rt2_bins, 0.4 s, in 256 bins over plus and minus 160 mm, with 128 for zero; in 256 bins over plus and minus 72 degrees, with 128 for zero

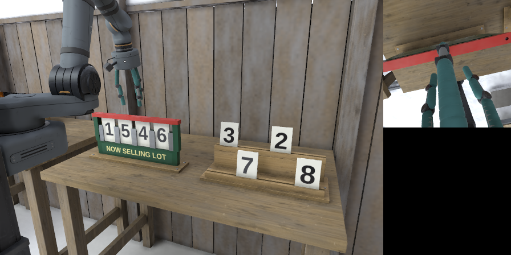R 514 -47 273, 19 0 -98, 49 -87 9, 75. Base. Camera -374 -700 462, 88 40 -27, 41 -91 -2

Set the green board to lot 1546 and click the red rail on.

0 121 128 145 128 107 128 107 128 128 128
